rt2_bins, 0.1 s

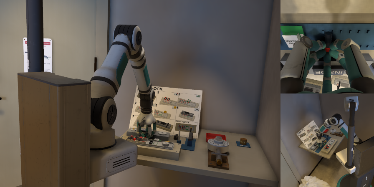R 577 251 21, 11 7 -99, 39 92 11, 11, tips 0 -18 144, 17 -2 144, 7 9 141, -6 8 141, -10 -5 141. Base. Camera -437 -701 528, 70 69 -19, 71 -70 5

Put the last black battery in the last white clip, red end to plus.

0 128 128 133 128 128 126 255 128 128 128 128 128 128 128 128 128 128 128 128 128 128 128 128 128 128
